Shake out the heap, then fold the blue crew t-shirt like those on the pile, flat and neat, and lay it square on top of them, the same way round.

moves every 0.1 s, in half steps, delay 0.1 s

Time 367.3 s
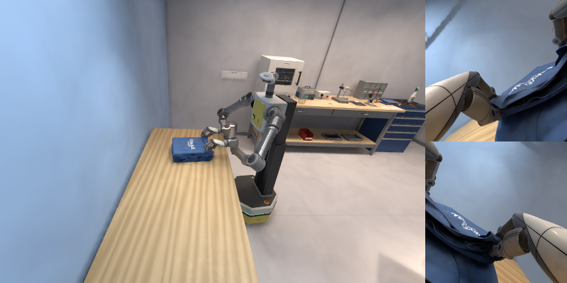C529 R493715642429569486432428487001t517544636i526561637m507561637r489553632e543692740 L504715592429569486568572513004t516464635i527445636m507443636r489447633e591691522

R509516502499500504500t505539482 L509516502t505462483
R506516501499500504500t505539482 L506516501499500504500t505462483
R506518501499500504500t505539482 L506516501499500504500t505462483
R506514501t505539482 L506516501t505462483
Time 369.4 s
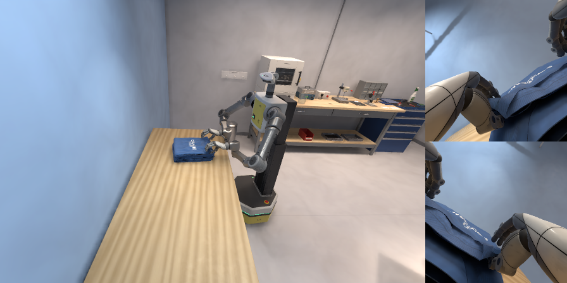C529 R496718643426565485436424488031t515528632i525575636m507576636r489576632e544694740 L506719592426565486564576513033t515473633i525424636m506424635r489424631e593694523

R513504504t497483502 L515502501t498514502e500498498
R522506506t497483502 L521502504
R528506507 L525502505
R528504507t497482502e507504503 L525504505
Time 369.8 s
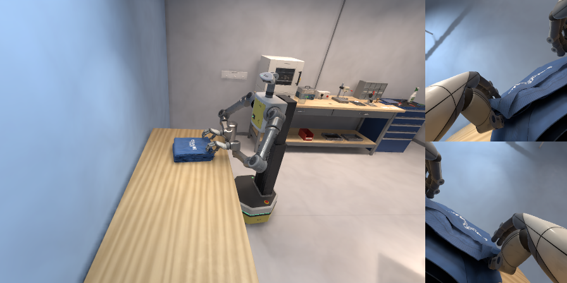C529 R498718643426565485436424488032t515528634i525575636m507576636r489576632e545695740 L508718593426565486564576513034t515474634i525424636m506424635r489424631e594694522

R528504507e506504501 L525504505
R525506505t497481501e509506502 L525504505
R527506505e511508502 L528504507t498514501
R528506507t497480501e511508502 L528504507
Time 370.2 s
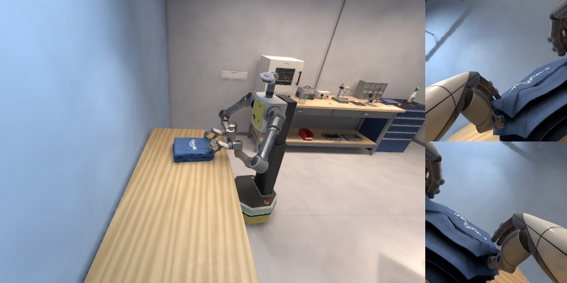C529 R503718644426565485436424488032t515528634i525575636m507576636r489576632e547696741 L513718594426565486564576513034t515474634i525424636m506424635r489424631e596695522

R528506507e511508504 L525504505
R528506507e513508504 L525504505
R528506507t497479500e513508502 L525504505
R530506506e511508502 L527504505
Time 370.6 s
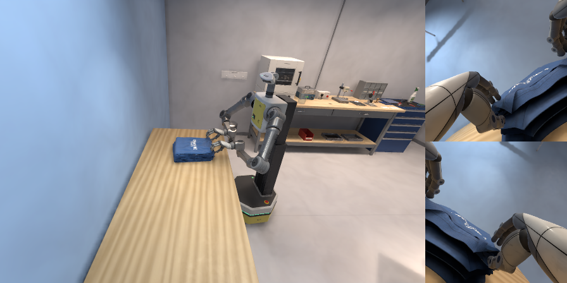C529 R508718645426565485436424488032t515527634i525575636m507576636r489576632e550698742 L519718595426565486564576513034t515474634i525424636m506424635r489424631e599697522

R527504505t497482500 L527504505
R525500503t501506500 L525502505
R528496507t503516500 L528498507500500498500t501493500
R532494508500500498500t503516500 L532494508t502488499
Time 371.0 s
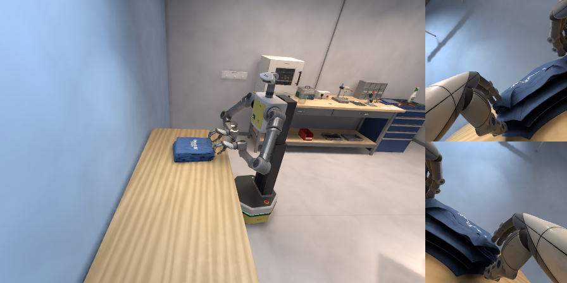C529 R514719646426566485435425487046t512513635i525575636m507576636r489576632e552700743 L524719596426566486565575513047t512487635i525424636m506424635r489424631e602699523

R532494508501500496500 L532492508500500498500t502489499e508502500
R534496506 L532494508502500498500e506502501
R532494506502500498500 L532494506501500496500
R528494507e506506499 L530496506
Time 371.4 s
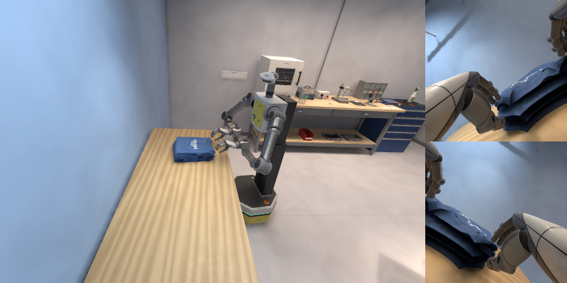C529 R520718648428567486434426487034t514525635i525575636m507576636r489576632e555701744 L530718597427567486566574513035t514475634i525424636m506424635r489424631e604700523

R517496505500500498500e502502500 L517496505
Re500500498
hold
hold
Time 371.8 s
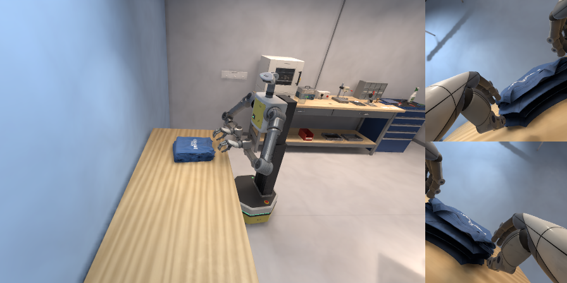C529 R523717649428568486433427487034t514525635i525575636m507576636r489576632e555702744 L533717598428568486567573513035t514475634i525424636m506424635r489424631e605700523

hold
R502492500t500501500i500499500m500499500r500499500 L502494500500500498500t500501500r500499500
R492468502502500489500t500498500i500503500m500503500r500503500 L495468497502498489500t499504500i500496499m500496500r500496500
R482440502504500479500t499495500i500505500m500505500r500505500e471478500 L487440494504498481500r500495500e473486497
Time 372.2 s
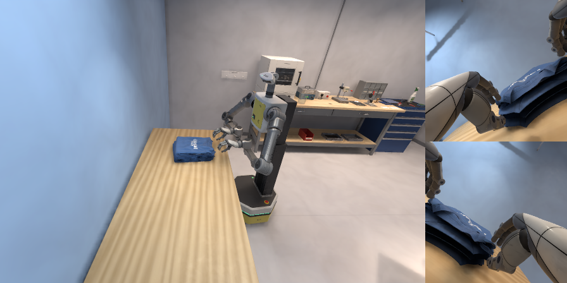C529 R523715649430570486431429487034t514525635i525576636m507576636r489577632e555701744 L533715598430570486569571514037t514476634i525423636m506423635r489422631e604700523

R478426502505498475500e469476496 L484426493505498475500i500496500e459480500
R476426503505498475500e480490490 L482426491505498473500e463492509
R470436502507498474500e477490484 L476436491505498473500m500499500e469502516
R465448499507500472500e463480479 L467448488507498472500
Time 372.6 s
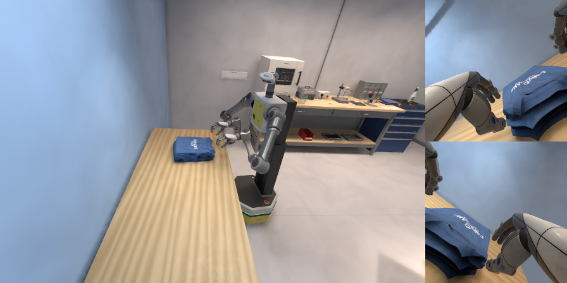C529 R517702649445583488419444483043t514521635i525580636m507581636r489581632e549698742 L529701596446583488581556517043t514479634i525419635m507420635r489418631e597698524

R458454496506500470500e453468477 L461454487507498472500e451484512
R456456496506500470500e449464478 L460456485504500471500e461506532
R459456498507500472500e449462478 L460456485504500471500e461514540
R461456498507500472500e451458477 L462458485506500470500
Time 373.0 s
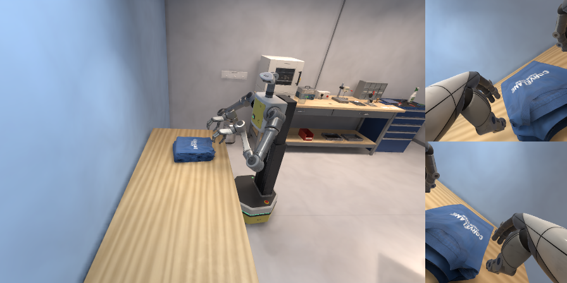C529 R509693648465593492409464480043t514521635i525580636m507581636r489581632e539690737 L521693593465593492591536519044t514479634i525419635m507419635r489418631e589698530

R459456498506500470500e447444482 L461456487507498472500
R458458496506500470500e450442483 L460458485506498470500
R461462498506500470500e458450482 L463462487506500470500
R463470497506500468500e460446485 L465468489506500468500e442436487
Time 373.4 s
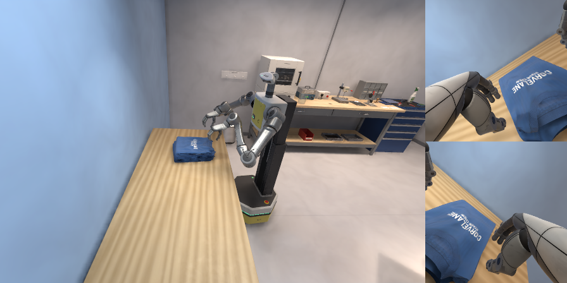C529 R501686648486599497403486479043t514521635i525580636m507581636r489581632e529680733 L513685590487599497597514521044t514479634i525419635m507419635r489418631e576691533

R465472497506500468500e458434492 L467472488506500468500e448418472
R465472497508500468500e458424496 L465472487506500468500e452416473
R465474497508500468500e462422495 L465474487508500468500e458428484
R465474497506500468500e467422496 L465474489508500468500e462434491
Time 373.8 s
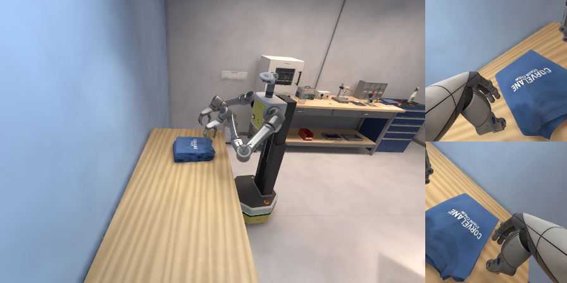C529 R494681647510599503403511479043t514521635i525580636m507581636r489581632e521665732 L507680588511599502597489521044t514479634i525419635m507419635r489418631e566675529

R465474497506500468500e470424494 L467474488508500470500e465436497
R467474496504500471500e475430489 L469476490507500472500e467442500
R479482498502500481500e484456491 L482482493505500483500e478464502
Le490486502
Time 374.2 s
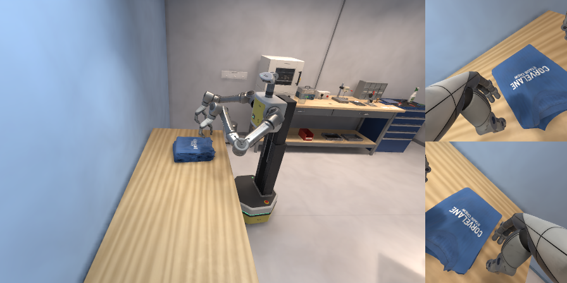C529 R488676647530595507407531480043t514521635i525580636m507581636r489581632e516651730 L501676586530595506593469520044t514479634i525419635m507419635r489418631e559664528

L502496500
hold
hold
hold
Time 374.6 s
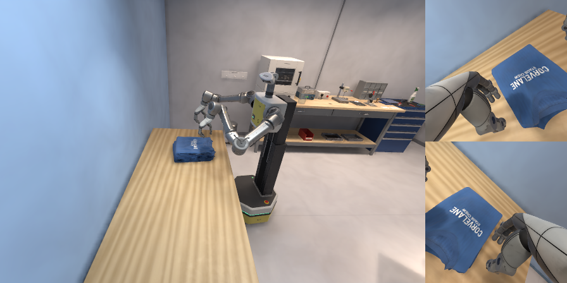C529 R488676647530595506407531480043t514521635i525580636m507581636r489581632e516651731 L501676586530595506593469519044t514479634i525419635m507419635r489418631e559664528

L502502500
L502502500
hold
hold
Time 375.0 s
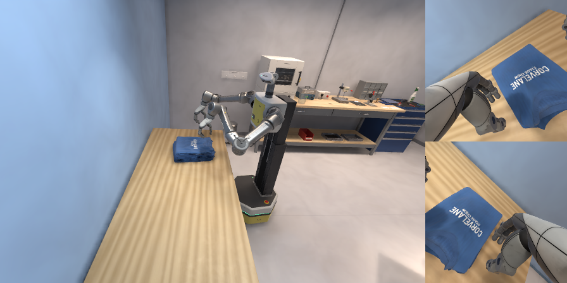C529 R488676647530595506407531480043t514521635i525580636m507581636r489581632e516651731 L501676586530595506593469519044t514479634i525419635m507419635r489418631e559664528

R489508496498500502500t500501500e498490502 L495508507498500502500t500502500i500499500m500499500r500499500e499490496
R476518492499500506500t500497500i500503500m500503500r500503500e497482505 L489516514499502506500t499505500i500495500m500495500r500495500e500480490
R470522492500498508500t499494500i500507500m500507500r500507500e498490500 L485522517500504508500t499508500i500492500m500492500r500492500e500474488
R471522489498498509500t499491499i500510500m500509500r500509500e499504496 L485522517500504508500t498510500i500490500m500490500r500490500e500474488
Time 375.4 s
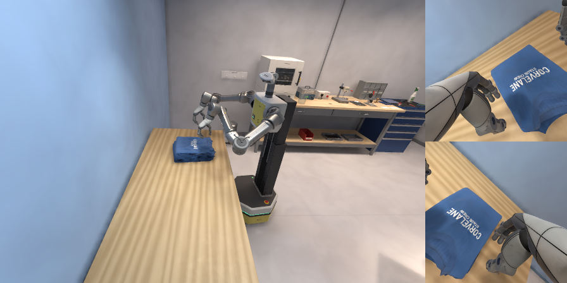C529 R484679646528596506406528480047t513519635i525582636m507582636r489583632e516649731 L499679588528596505594472519050t513482634i525416636m507416635r488415631e559662527

R473522489498498509500t498490499i500511500m500510500r500510500 L485522517500504508500t498511500i500490500m500490500r500490500e498476490
R474522491498498509500t498489499i500510499m500510499r500510500 L485520519500504508500t498511500i500489500m500489500r500490500e497482495
R472522491498498509500t498489500i500510500m500511500r500511500 L485520517500504508500t498511500i500489500m500489500r500489500e496492501
R471522489496498509500t498489500i500510500m500511500r500511499 L485522517500504508500t498511499i499490500m500489500r500489500
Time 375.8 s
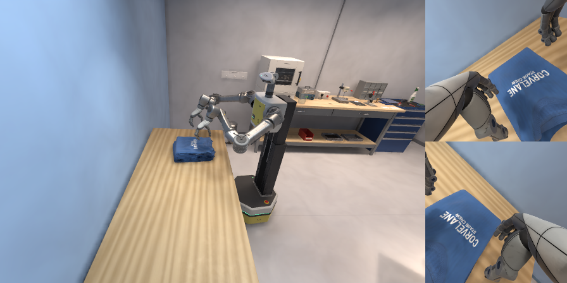C529 R477684643522597505405523477077t511505634i525598635m507598635r489598632e516651730 L495684592522597504596478516082t511498634i525400636m507400635r488400631e559657525

R471522489498498509500t498490500i500510500m500511500r500511499 L485522517500504508500t498510499i499490500m500490500r500490500
R472522491498498509500t498490499i500507500m500510499r500510500 L487522519500502508500t499509499i500492499m500491500r500492500
R472522491498498509500t499493499i500507499m500508500r500507500 L487522519500502508500i500495499r500494500
R472522491498500509500r500504500 L487524517500504508500
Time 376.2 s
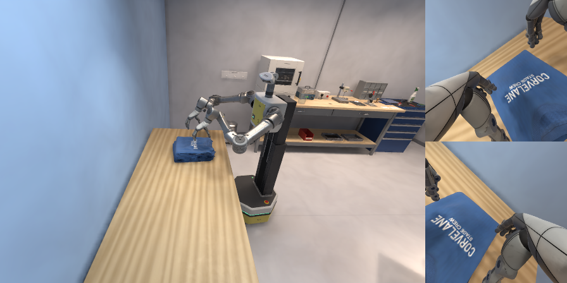C529 R470689641517599504405517476103t509491633i525609635m507611635r489612631e516654728 L491689595517599502598483514104t509510633i525390636m507388635r488388632e558660527

R474522491498498509500i500503499e503526485 L485522517500504508500
R473522489498498509500e505530485 L485522517500504508500
R471522489498498509500i500501500 L485522517500504510500
R472522491498498509500 L487522517500504510500
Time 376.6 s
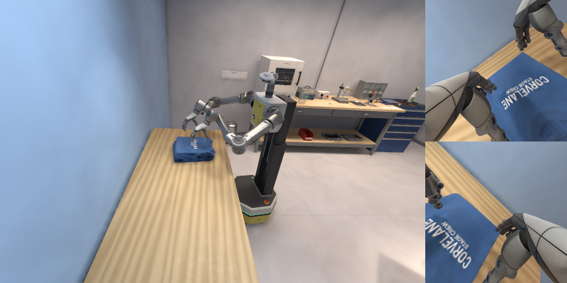C529 R464693639512599503404512474104t509490633i525612634m507613635r489613631e516658726 L488694598512599502599488511104t509510633i525387635m507388635r488387632e557662529

R472524491498498509500 L487522519500504508500
R473522489498498509500 L485522519498504509500
R471522489498500509500 L485524517498504509500e498528521
R474520491498500509500 L487522515500504508500e502530520
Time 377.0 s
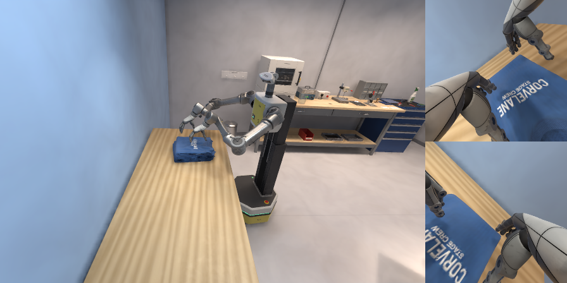C529 R457699637506600502404506473104t509490633i525613635m507613635r489613631e517661723 L483699602506600500600494508104t509510633i525387635m507388635r488387632e557667533

R482520493497498507500 L492522512501502506500e503522514
R493518495 L495518505
R497520496499500504500 L500520502501500504500
R497520496 L500518502
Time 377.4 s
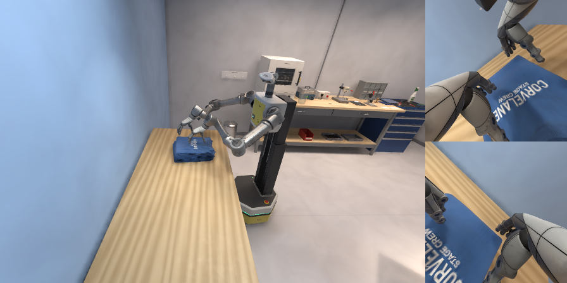C529 R454704635503600501404503472104t509490633i525613635m507613635r489613631e517664722 L481704604503600500600497507104t509510633i525387635m507388635r488387632e558671535

R497520496498500502500 L500520502498500502500
R497518496498500502500 L498518502498500502500
R499518496499500504500 L499520504501500504500
R499520496 L499520504
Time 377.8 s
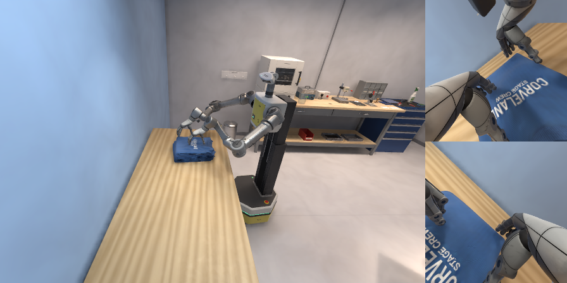C529 R453708635501600500404501472104t509490633i525613635m507613635r489613631e518666721 L481708604501600500600499507104t509510633i525387635m507388635r488387632e559673535

R500520498 L500520502
R500522500 L502520500
R502522500 L502522500
R502522500 L502522500
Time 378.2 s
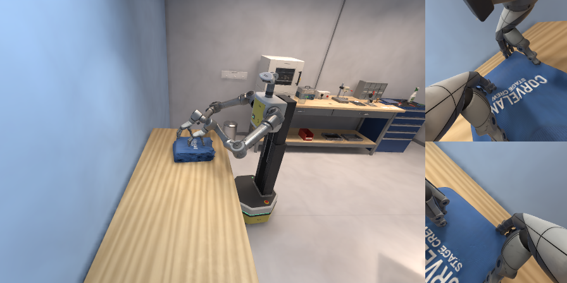C529 R452713634500600500404500472104t509490633i525613635m507613635r489613631e519669720 L480713604500600500600500507104t509510633i525387635m507388635r488387632e560676536

R502520502 L502522500
R502522502 L502522500
R504522499 L502522500
R504522499 L502522500
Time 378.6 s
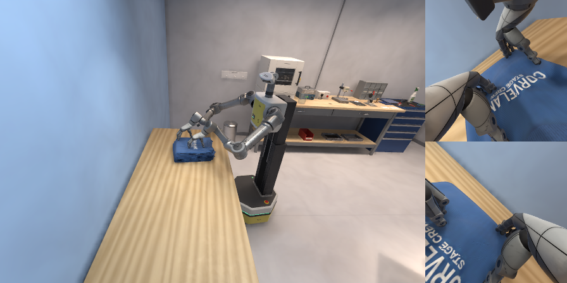C529 R452718634500600500404500472104t509490633i525613635m507614635r489613631e520672720 L480718604500600500600500507104t509510633i525387635m507388635r488387632e562678537

R502514500 L502516502
hold
Rt500499500m500498500 L502510500
Li501501500
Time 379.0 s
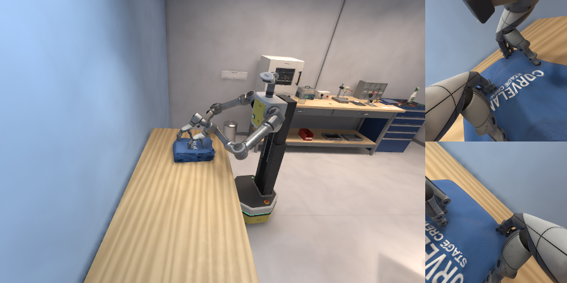C529 R452719634499600500404499472104t509490633i525613635m506614635r489613631e521673719 L480718604499600500600501507104t509510633i525387635m507387635r488386631e562679537

R502506502
Ri500499500
R502504502 L504508499500500498500r501501500
R502492502m500498501e494490499 L504496499i500498499
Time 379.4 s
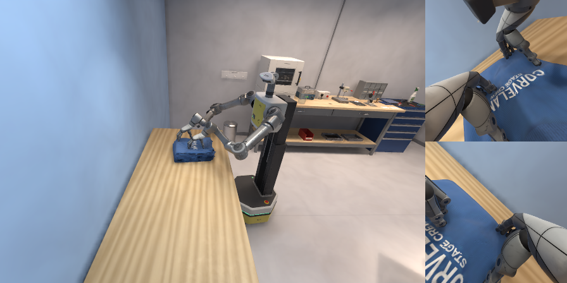C529 R452719634499600500404499472104t509490633i525612634m506613635r489613631e521673719 L480718604499600500600501507104t509511633i525390635m507388635r489387631e562679537

R502478502e490482502 L502482502
R502466502 L502470502i500497499m499499500e489480496
R502460500 L504462501
R502460502m500501500 L504460499r499499500
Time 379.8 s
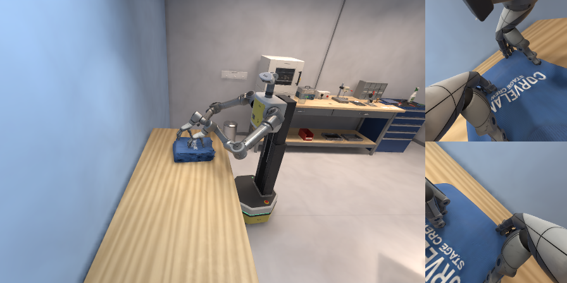C529 R452714634500600500404500472104t509490633i525612635m506612636r489613631e519669720 L480713604500600500600500507104t509510633i525390636m506387635r489387631e560676536

R506460501 L506460499i500497499
R524452508501502496500i500501500 L513454485501496496500i500498499m501500500
R546446517502504491500 L523446471500494492500
R560440523502504489500 L532440465502492489500
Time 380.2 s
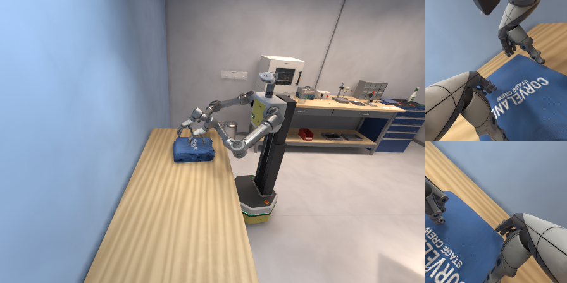C529 R457704636503600500404503474104t509489633i525613634m506613636r489613631e518665723 L483705601503600501600497509104t509510633i525391636m507387635r488386631e560672533

R562440523504504489500 L533438463502492487500
R562440523504504487500 L533440463502492487500e499460474
R562442523504502487500e493466518 L531440461502494487500
R562440523504502487500 L531440463502494487500
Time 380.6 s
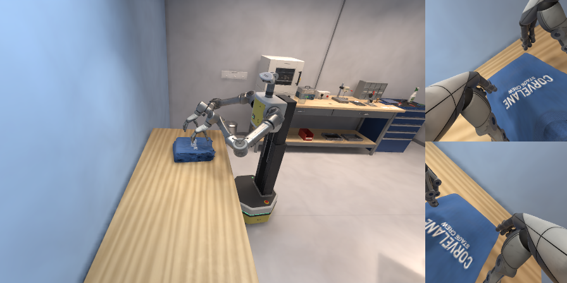C529 R470692641510599502403510476104t509489633i525613635m506613636r489613631e518660729 L490692594510599502598490514104t509510633i524392636m507387635r488386631e561665527

R562440523504504487500 L531440463499492486500
R562440523505504485500 L533440463500492488500e502442469
R559444521506504487500e492458512 L532442465502492487500e504420460
R542460514502502491500e494462511 L522460475e504436471
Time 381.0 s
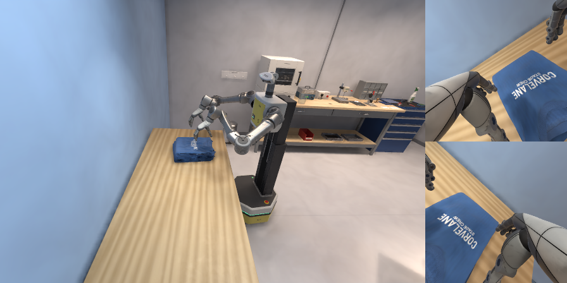C529 R482681645518598504404519479104t509489633i525613635m506613636r489613631e517653732 L496681586518598504596481520104t509510633i524392636m507387635r488386631e562653520

hold
L502498500500500498500
hold
hold
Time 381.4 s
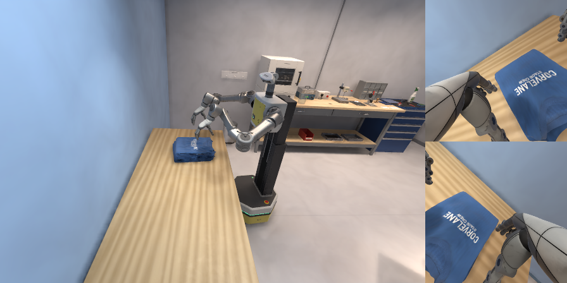C529 R484679646520598504404520479104t509489633i525613635m506613636r489613631e517651733 L497679585520598504596479520104t509510633i524392636m507387635r488386631e562650518

B494500500
B483500500
B469500500
B457500499
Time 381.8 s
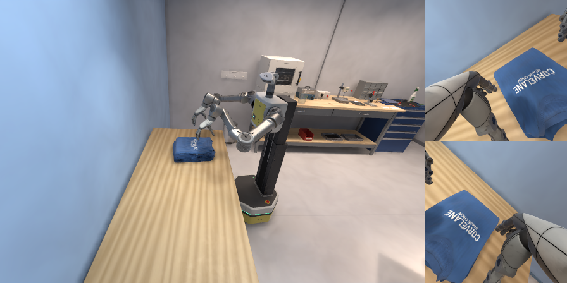C529 R488679647521598504404521479104t509489633i525613635m506613636r489613631e519651734 L501679586521598504596479520104t509510633i524392636m507387635r488386631e565649519

B447500499
B440500499
B436500500
B434500500
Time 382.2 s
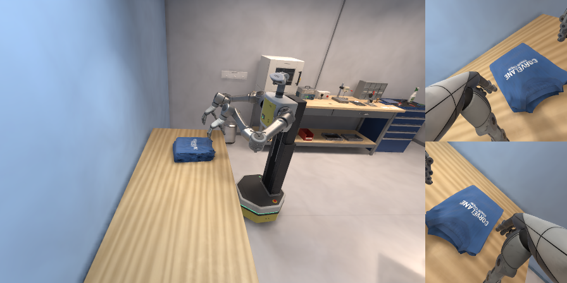C529 R511678652520598504404520480104t509489633i525613635m506613636r489613631e540651738 L524678591520598504596479520104t509510633i524392636m507387635r488386631e585649523

B436500499
B441500499
B450500499
B460500500
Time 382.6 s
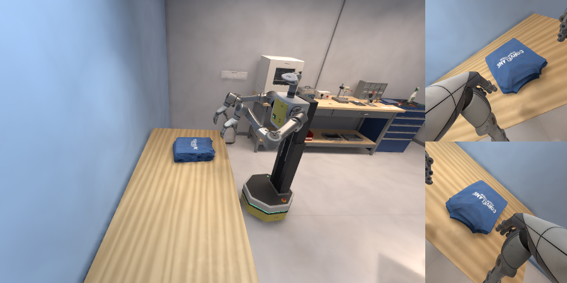C529 R539678658520598504404520480104t509489633i525613635m506613636r489613631e571651744 L552678597520598504596480520104t509510633i524392636m507387635r488386631e616650530

B472500500
B485500500
hold
hold
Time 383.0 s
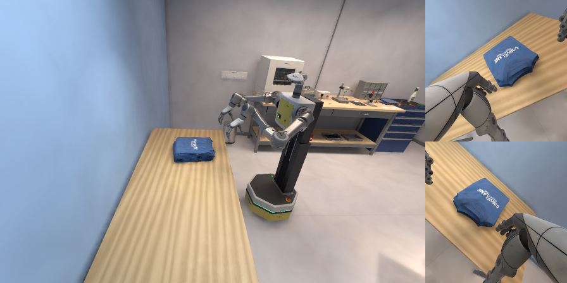C529 R546678659520598504404520480104t509489633i525613635m506613636r489613631e578651746 L559678598520598504596480520104t509510633i524392636m507387635r488386631e623650531

hold
hold
hold
hold
